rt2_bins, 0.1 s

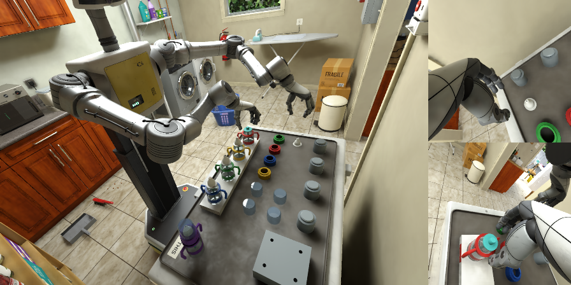R 508 222 149, 4 0 -100, 54 84 2, 58, tips 13 14 134, 25 88 136, 7 88 135, -11 89 131. L 716 349 166, 0 -1 -100, -100 -2 0, 45, tips 14 -20 134, 25 -81 135, 6 -81 135, -11 -82 132. Base. Camera 841 -505 658, -48 64 -60, 85 49 -16

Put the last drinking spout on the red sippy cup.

0 122 117 132 125 115 135 75 128 126 128 128 130 128 128 130 128 128 130 128 132 123 110 128 128 128 146 128 128 128 128 128 128 128 128 128 128 128 128 128 128 128
